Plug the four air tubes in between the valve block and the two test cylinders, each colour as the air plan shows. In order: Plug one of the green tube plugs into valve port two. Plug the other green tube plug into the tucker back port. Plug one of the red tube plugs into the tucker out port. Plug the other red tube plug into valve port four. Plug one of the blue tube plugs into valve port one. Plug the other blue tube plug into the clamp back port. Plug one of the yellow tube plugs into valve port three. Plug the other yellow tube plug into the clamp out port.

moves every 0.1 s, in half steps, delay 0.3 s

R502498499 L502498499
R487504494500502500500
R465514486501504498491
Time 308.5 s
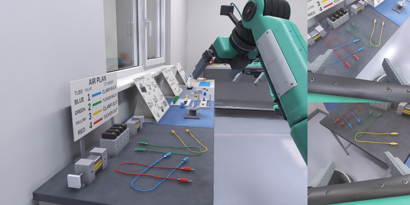C512 R609545540434562457447504585110e692586592 L544522422470565570593505536110e571555322

R434526475502508499500e473474515
R406536465503514497492e441472517
R391542459504518495500e406484509
R387542458504520495490e380506489
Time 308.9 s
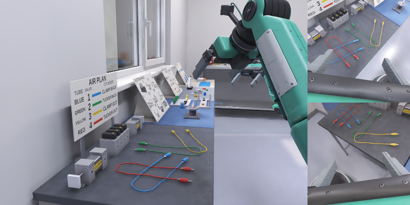C512 R599549536434563460451504587093e689582594 L544522422470565570593505536110e571554322

R387542458504522495500e367522469
R388542456504524495490
R386542455504526493500
R388542456504526493489
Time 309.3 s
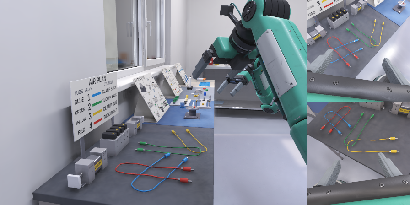C512 R577558529432567470463503593083e666582592 L543522422470565570593505536110e571554322

R388542456502526492500
R387544458503528490490
R387544458503528490500
R388542456502526492491
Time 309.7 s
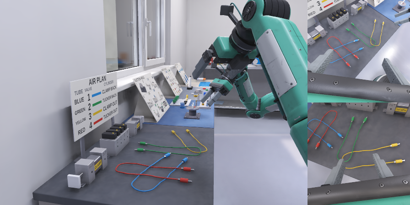C512 R550569518433573487483502599053e640586580 L544522422470565570593505536110e571554322

R388542456500526492500
R390544456500524492492e420476432
R389544458500522492500e423468433
R389542458500522494494e425458433
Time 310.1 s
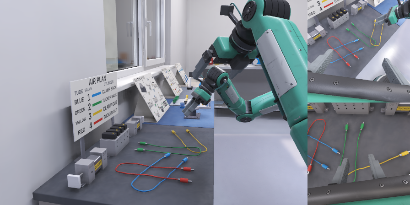C512 R525580508438578500502501600035e620585563 L544522422470565570593505536110e571554322

R394550458500520494500e432456431
R401558462499516496500e442458434
R423562470499512498500e457468444
R451554482
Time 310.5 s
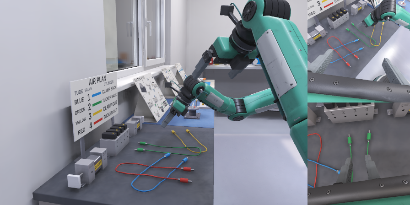C512 R505589500443581509516500599029e605577549 L543522422470565570593505536110e571554322

R477536494500502500500
hold
hold
R502498501
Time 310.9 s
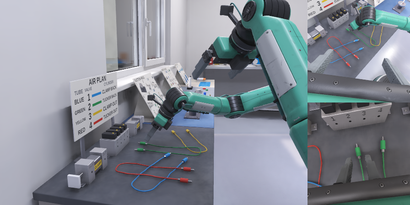C512 R492601496445583512521499598029e599573541 L544522422470565570593505536110e571554322

hold
R500502500
R496514501499496502500
R491526504499492502500
R488530505500490500500
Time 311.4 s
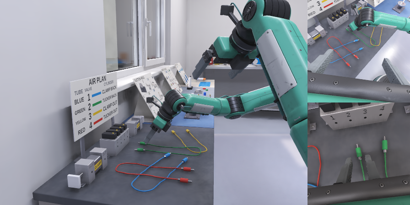C512 R492601496445582512521500598029e599573540 L544522422470565570593505536110e571554322

R486530504500492500500
R484530504
R484528504
R489518501
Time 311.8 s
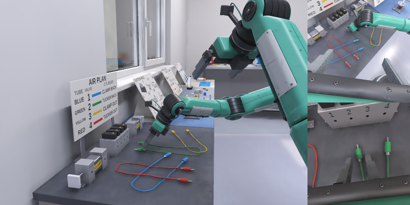C512 R490607496444582509516500599029e599575540 L544522422470565570593505536110e571554322

R496508501
R499502502
hold
R499500502500498500471
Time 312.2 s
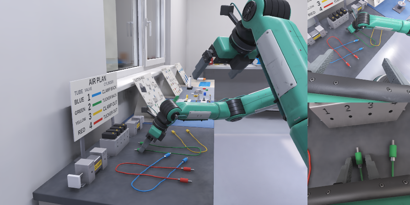C512 R487612497444582509515500599029e599576537 L543522422470565570593505536110e571554322

hold
hold
hold
hold
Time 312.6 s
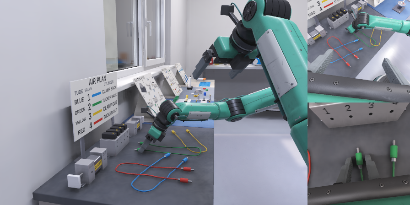C512 R487612497444582509514499599013e599575537 L544522422470565570593505536110e571554322

R500488500
R498470499
R488456497498508499500
R477454494498518499500
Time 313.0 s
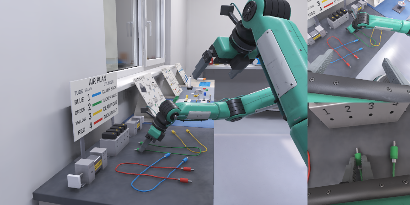C512 R486612497444582508514499599013e598575537 L544522422470565570593505536110e571554322

R466472495500518500500e468452458
R462494502e475458464
R471502508
R484502506
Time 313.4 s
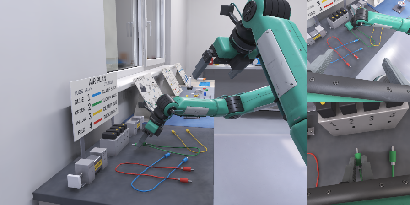C512 R481604496445583513523500597013e594568532 L544522422470565570593505536110e571554322

R493498504
hold
hold
hold
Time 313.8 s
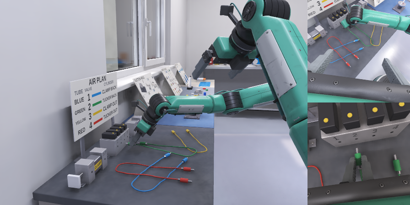C512 R476605497445583514524500597013e591564528 L544522422470565570593505536110e571554322

R504498501
R501498502
R490498507
R478496511
R483496508
R495496505500502500500
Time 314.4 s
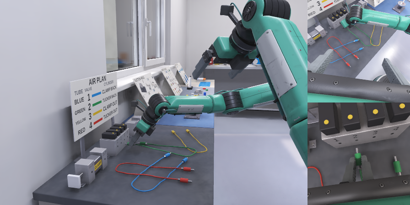C512 R475605497445583514524500597013e591564527 L544522422470565570593505536110e571554322

R497496503
R495496503
R495498503
R495498503
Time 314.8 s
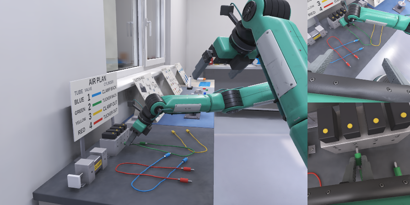C512 R472605498446583514525500597013e590561524 L544522422470565570593505536110e571554322

hold
hold
hold
R499498502
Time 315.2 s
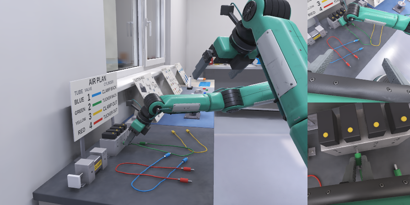C512 R471605499446583514525500597013e589560522 L544522422470565570593505536110e571554322

R493498502
R486498504
R486498504
R484498506499498502500
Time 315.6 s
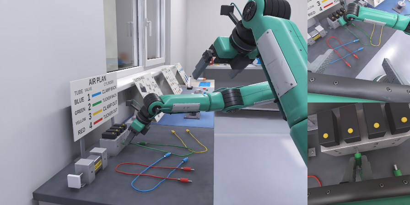C512 R470605499446583514525500597013e589560521 L544522422470565570593505536110e571554322

hold
R495498503
R499498502
R506498500
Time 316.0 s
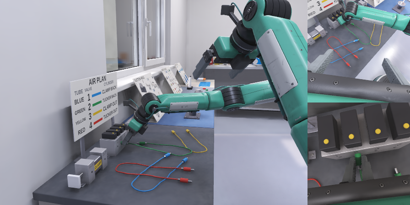C512 R469605499447584514524500597013e588557517 L544522422470565570593505536110e571554322

R508498500
hold
hold
hold
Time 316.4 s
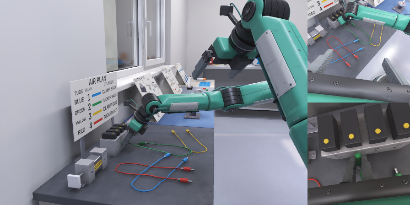C512 R469605499445583514524500597013e588559520 L543522422470565570593504536110e571554322

R507496498500500500515
hold
hold
hold
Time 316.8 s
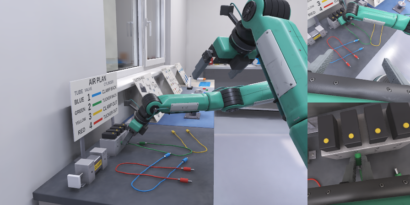C512 R469605499445583514524500597025e588559520 L543522422470565570593505536110e571554322

R506496502
R517478499
R533458501
R560446517
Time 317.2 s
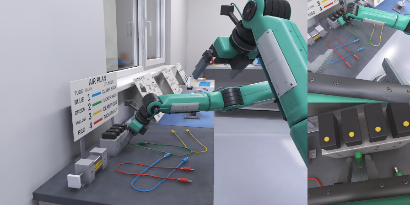C512 R469605499445583514524500597028e588559521 L544522422470565570593505536110e571554322

R582448542500498500500
R589484567501496498500
R582522579499496498500
R559548564
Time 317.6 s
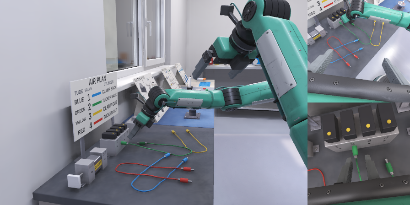C512 R483594504445582513523500597028e593562537 L544522422470565570593505535110e571554322

R535550539500498500500
R515532513
R505510504
hold
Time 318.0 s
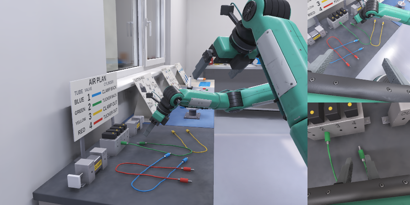C512 R493603515445583512521500598028e604570553 L544522422470565570593505536110e571554322

hold
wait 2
R504496501
hold
R503496503
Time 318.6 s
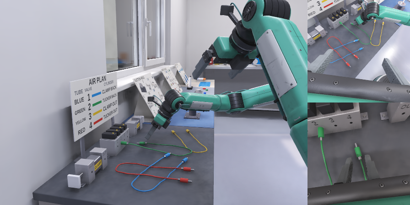C512 R493604516445583512521500598028e604571554 L544522422470565570593505536110e571554322

hold
hold
hold
R498506501500492500500
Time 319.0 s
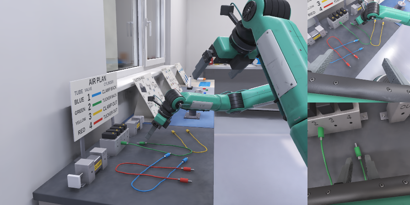C512 R494604516445583512521500598028e605571554 L544522422470565570593505536110e571554322

R491516504500486500500
R488520505500482500500
R489520503500482500500
R485524502
R483526501
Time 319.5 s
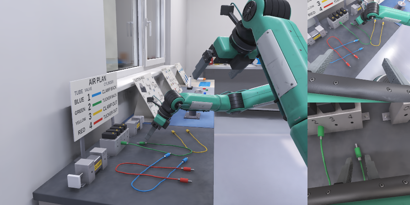C512 R492607516444583508513499599028e605571554 L544522422470565570593505536110e571554322

R487520501
R496510501499498502472
R499502502
R501500502500500500500
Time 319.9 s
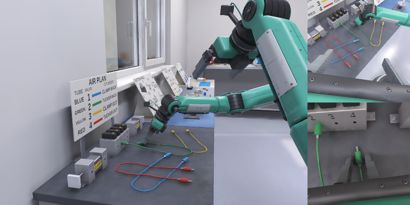C512 R488612516444583505508500600028e604572552 L543522422470565570593505536110e571554322

hold
R502496501
R503478503
R504452509
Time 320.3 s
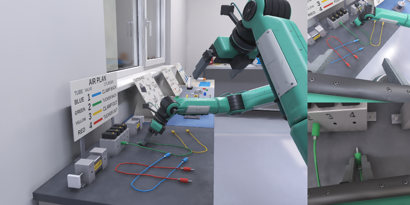C512 R488612517444583505508499600013e604572552 L544522422470565570593505536110e571554322

R509426526498504499500
R514414546498506499500
R521436574500506500500
R526468601500508500500
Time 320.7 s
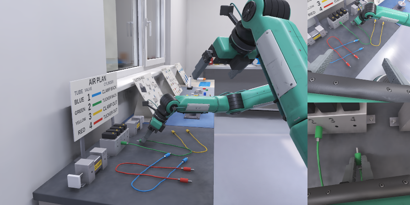C512 R488604519444583505509500600013e604569554 L543522422470565570593505536110e571554322

R528492614500510500500
R530500614500510500500e541506547
R530502614500510500500e540508542
R527504611500510500500
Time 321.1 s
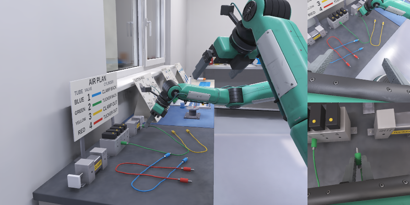C512 R493595539445583508515500599013e610565565 L544522422470565570593505536110e571554322

R520522605500510500500
R512540589
R495542561500504500500
R480530534
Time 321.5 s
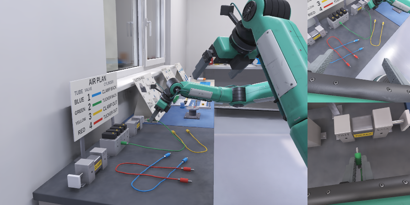C512 R498598562446583512522500598013e618566574 L544522422470565570593505536110e571554322

R480514513
R487502503501500502500
R496496501
hold
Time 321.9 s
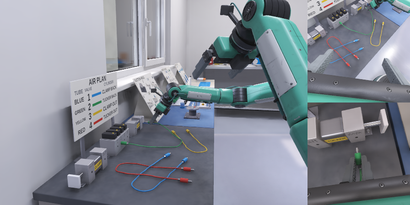C512 R495605571446583513523500597013e617567573 L543522422470565570593505536110e571554322

hold
hold
hold
hold
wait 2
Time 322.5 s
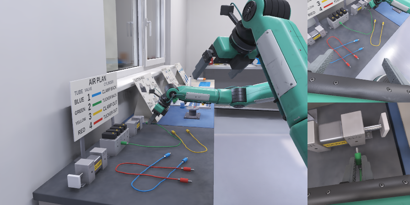C512 R494605571445583513523500597013e617567572 L544522422470565570593505536110e571554322

R491500504499500498500
R481502507
R484500504
R493500502
R498496501500500500500
R496496501
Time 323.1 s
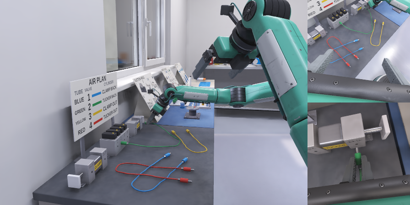C512 R491606572447584513523500597013e614566570 L543522422470565570593505536110e571554322

R493498502
R493498502
hold
hold
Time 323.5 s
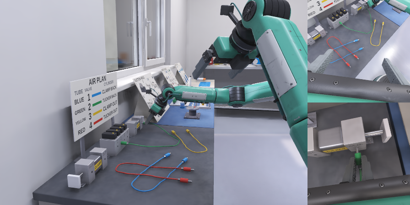C512 R490605573447584513524500597013e612565568 L544522422470565570593505536110e571554322

hold
R493498502
R486498504
R482498503
R482498503
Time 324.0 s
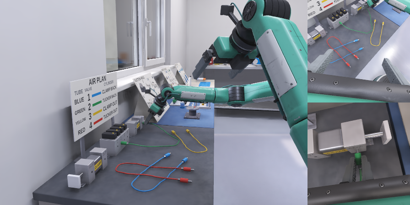C512 R489605573447584513524500597013e611564567 L544522422470565570593505536110e571554322

L499500502
hold
R500498500
R507498498
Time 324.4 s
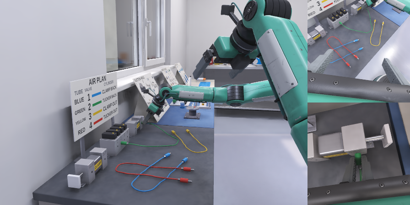C512 R487605573448584513524500597013e609563565 L544522422470565570593505536110e571555322

hold
R507498498
hold
hold
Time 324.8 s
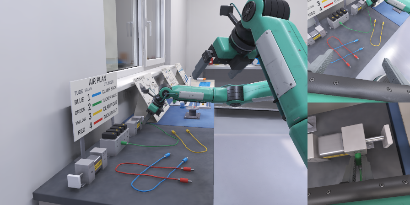C512 R487606573447583513524500597013e610564566 L543522422470565570593505536110e571555322

R507498498500500500516
hold
R504496499
hold
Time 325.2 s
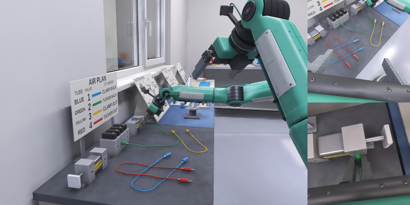C512 R487606573446583513524500597025e610564567 L543522422470565570593505536110e571554322

R502496499
R513482497
R527464493500498500500
R540448476500486500500
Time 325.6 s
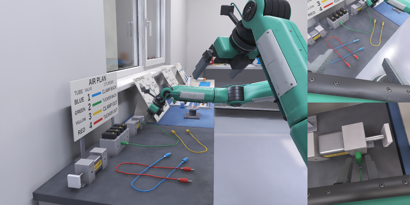C512 R488605573447583513524500597029e611564567 L544522422470565570593505536110e571554322

R548442453500472500500
R546460426500458500500
R537484405500448500500
R531498399501442498500
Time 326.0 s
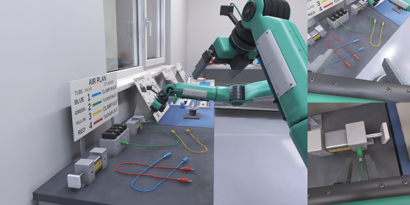C512 R494597569446583510517500599029e617563574 L544522422470565570593505535110e571554322

R528498400500438500500
R527498404498436499500
R528498408498434499500
R525498410500434500500
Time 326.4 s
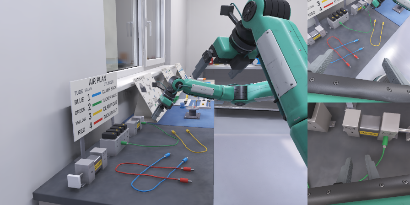C512 R502594547447583486474499596029e620565576 L543522422470565570593505536110e571555322

R524498413500434500500
R524498413498432499500
R526498416498432499500
R525498418500434500500
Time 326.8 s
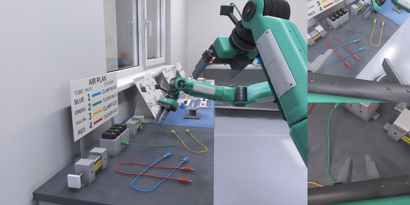C512 R506594530457584466437499577029e617566573 L544522422470565570593505536110e571554322

R525498418499434502500
R523496417499434502500
R523496417500434500500
R526498416501434498500
